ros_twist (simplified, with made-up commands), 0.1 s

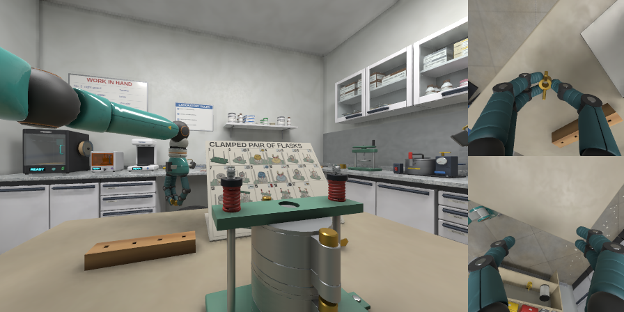R 560 -311 128, 0 0 -100, 89 -45 0, 98, tips 0 -59 146, 12 55 147, -12 56 147. L 617 405 61, 0 3 -100, -18 -98 -3, 10, tips 0 15 145, 12 -12 146, -12 -12 146. Base. Head 21 0. Camera 190 32 213, 93 36 0, 36 -93 0

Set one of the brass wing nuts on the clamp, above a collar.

right_twist: {linear: {x: 0.000, y: 0.000, z: 0.000}, angular: {x: 0.00, y: 0.00, z: 0.00}}
right_gripper: {position: 0.083}
right_thumb: {thumb_x: 0.000, thumb_y: 0.026, thumb_z: -0.002}
right_index: {index_x: 0.000, index_y: -0.046, index_z: -0.003}
right_middle: {middle_x: 0.000, middle_y: -0.047, middle_z: -0.002}
left_twist: {linear: {x: -0.159, y: -0.163, z: 0.145}, angular: {x: 0.01, y: 0.00, z: 0.81}}
left_gripper: {position: 0.000}
left_thumb: {thumb_x: 0.000, thumb_y: 0.000, thumb_z: 0.000}
left_index: {index_x: 0.000, index_y: 0.000, index_z: 0.000}
left_middle: {middle_x: 0.000, middle_y: 0.000, middle_z: 0.000}
cmd_vel: {linear: {x: 0.000, y: 0.000}, angular: {z: 0.00}}
head: {pan: 0.00, tilt: 0.00}
